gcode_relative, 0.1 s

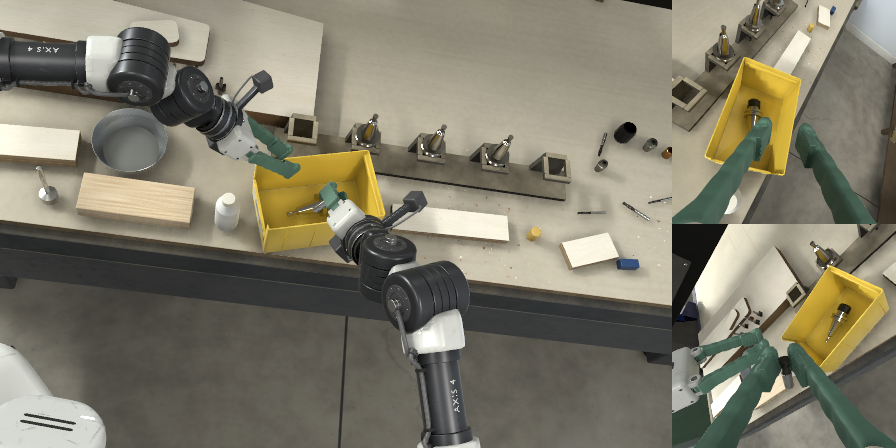R 683 168 340, 36 67 -65, 35 -74 -57, 10. L 691 289 277, 56 -44 -70, -41 -88 23, 28. Camera 181 -116 1397, 40 21 -89, 74 -65 18

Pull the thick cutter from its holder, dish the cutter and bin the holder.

T1 G91 G1 X8.8 Y15.3 Z-5.0 A0.0 B0.0 C0.0 S0.4
T2 G91 G1 X-7.5 Y2.6 Z10.4 A-2.7 B-1.6 C0.5 S28.2
